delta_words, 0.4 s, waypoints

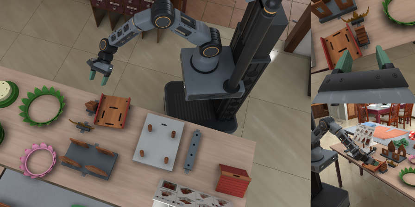R -302 1210 732, -35 64 -68, -88 1 47, 63. Base. Camera 2065, 0 90 44, 100 0 0

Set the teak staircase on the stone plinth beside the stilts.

R left 37 down 15 near 83 ccw 9 B500500500
